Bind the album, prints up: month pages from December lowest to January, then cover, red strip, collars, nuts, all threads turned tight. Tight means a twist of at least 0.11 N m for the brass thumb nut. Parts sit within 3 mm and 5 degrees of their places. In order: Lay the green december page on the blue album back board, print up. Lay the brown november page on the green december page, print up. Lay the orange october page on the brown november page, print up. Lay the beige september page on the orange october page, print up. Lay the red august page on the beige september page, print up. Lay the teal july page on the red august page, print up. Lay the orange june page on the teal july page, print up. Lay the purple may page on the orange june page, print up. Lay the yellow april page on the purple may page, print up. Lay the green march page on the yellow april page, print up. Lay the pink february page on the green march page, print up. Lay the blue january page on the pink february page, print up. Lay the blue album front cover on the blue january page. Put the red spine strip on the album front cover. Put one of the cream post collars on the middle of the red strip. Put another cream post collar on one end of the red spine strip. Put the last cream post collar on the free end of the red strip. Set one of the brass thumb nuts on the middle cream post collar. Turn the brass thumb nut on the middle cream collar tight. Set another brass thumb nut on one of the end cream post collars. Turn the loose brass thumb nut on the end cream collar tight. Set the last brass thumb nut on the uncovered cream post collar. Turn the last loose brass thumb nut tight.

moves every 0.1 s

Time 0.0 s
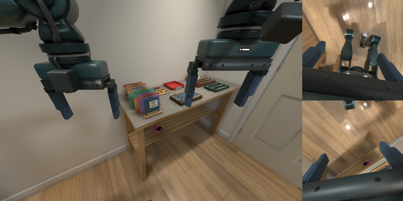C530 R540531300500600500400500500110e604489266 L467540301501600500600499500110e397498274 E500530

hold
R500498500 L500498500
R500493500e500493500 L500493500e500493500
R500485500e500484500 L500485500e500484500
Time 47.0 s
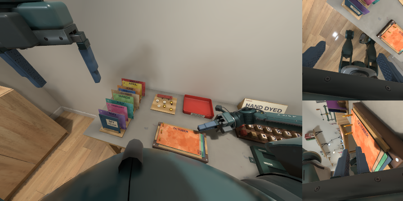C546 R557607309405528488526595516015e633544263 L458534299501600500599499513110e392492263 E492547

R463498528519498498500
R463498528519498497500
R462497528519498497500e489505526
R462498528519498498500
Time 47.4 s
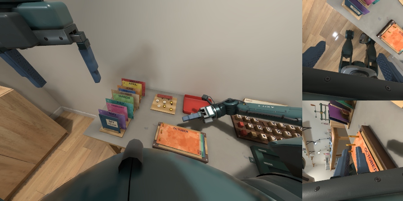C546 R541606321407535494529585543015e629547274 L458534299501600500599499513110e392492263 E492547

R463498528518498498500
R463498528518498498500
R463497528519498498500
R463497528519498498500
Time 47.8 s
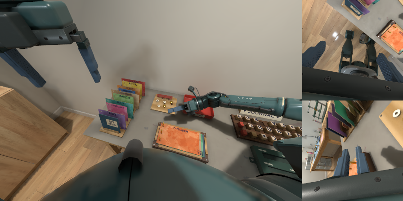C546 R524605334408539500529569566015e622551286 L458534299501600500599499513110e392492263 E492547

R463497528519498498500
R464497528518499497500
R464496527518499497500
R465496526519498498500
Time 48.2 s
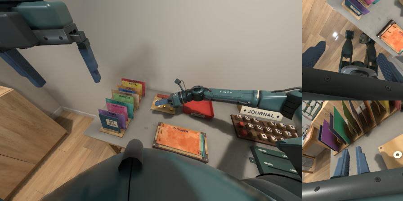C546 R509604346409541509530547583015e612554297 L458534299501600500599499513110e392492263 E492547

R465497526518498498500
R467499523515498498500
R471500518512499499500
R480502510507500499500
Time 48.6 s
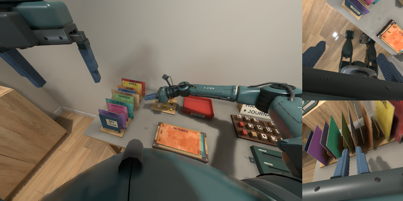C546 R494603356410541516528525593015e601557305 L458534299501600500599499513110e392492263 E492547

R489503504
R495502502
R499501501500500500500
hold
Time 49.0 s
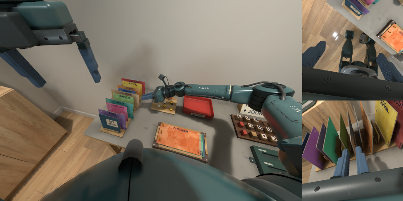C546 R491604358410541517528523593015e598557307 L458534299501600500599499513110e392492263 E492547

hold
R495503500
R490506501
R484509503
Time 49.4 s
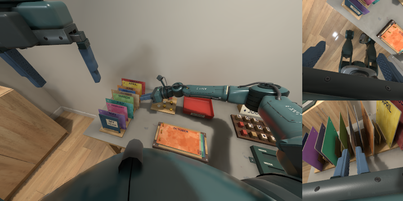C546 R489606358410541517528523593015e596558308 L458534299501600500599499513110e392492263 E492547

R480509504
R481508502
R487506501
R494504501
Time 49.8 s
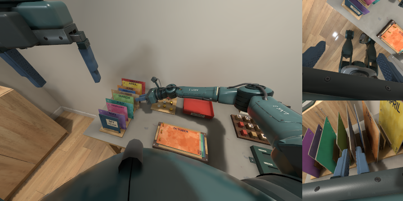C546 R482609359410541516528523593015e589561310 L458534299501600500599499513110e392492263 E492547

hold
hold
R500499500500500500485
hold
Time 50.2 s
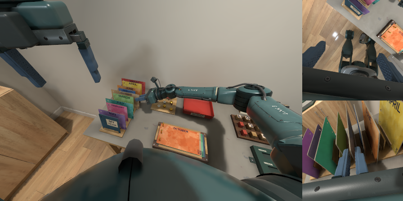C546 R481609359410541517528523593007e589561311 L458534299501600500599499513110e392492263 E492547

R500500500
hold
hold
hold
R501497500
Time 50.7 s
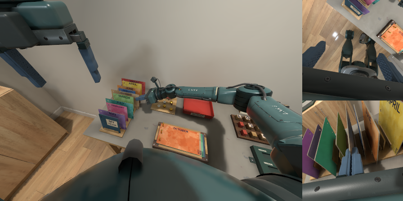C546 R481609359410541517528523593001e589561311 L458534299501600500599499513110e392492263 E492547

R504492501
R511485501e511487499
R521482499e518485496
R533481496e530485488
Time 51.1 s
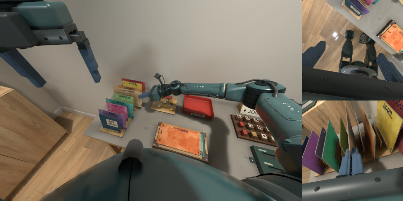C546 R488603359410541517528523593001e594557310 L458534299501600500599499513110e392492263 E492547

R543484492e537487481
R549485490e539489476
R551486489e538491472
R551488488e536492469
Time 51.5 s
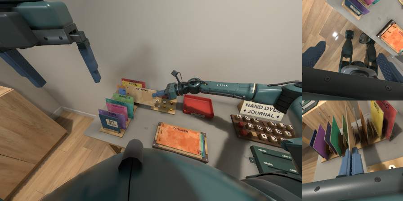C546 R509596354410541517528523593001e610551300 L458534299501600500599499513110e392492263 E492547

R549492487499500501500e532494468
R544496485495500501500e526495471
R536498483492500502500e520496475
R527499481488500503500e515496480
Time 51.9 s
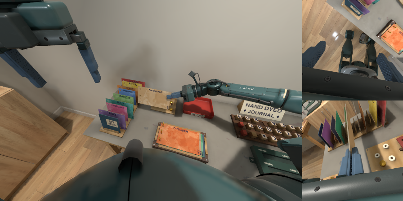C546 R527594347410540514528532591001e622549287 L458534299501600500599499513110e392492263 E492547

R519499478484500504500e512495483
R515498478482501504500
R515499477481501504500
R515499477481500504500
